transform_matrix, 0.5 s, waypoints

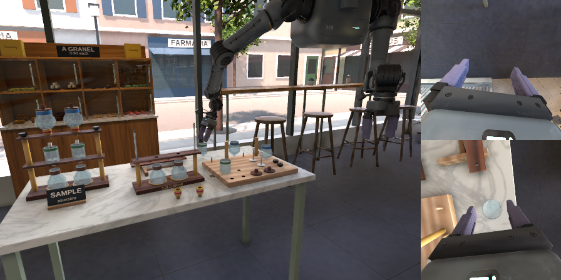R -265 -578 833, 10 -41 -91, -97 -23 0, 68. L 389 -50 967, 0 0 -100, 0 100 0, 94. Base. Camera 1110 -818 1181, -95 20 -25, 21 98 -2
right matrix: 0.213 -0.972 0.098 -0.265 -0.881 -0.234 -0.411 -0.578 0.422 0.001 -0.907 0.833; gripper: 0.068
left matrix: -1.000 0.000 0.000 0.389 0.000 1.000 0.000 -0.050 0.000 0.000 -1.000 0.967; gripper: 0.094
base: 0.000 0.000 0.000

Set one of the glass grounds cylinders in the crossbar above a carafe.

right matrix: 0.214 -0.972 0.097 -0.265 -0.878 -0.235 -0.416 -0.580 0.427 0.004 -0.904 0.791; gripper: 0.043
left matrix: -1.000 0.000 0.000 0.389 0.000 1.000 0.000 -0.050 0.000 0.000 -1.000 0.966
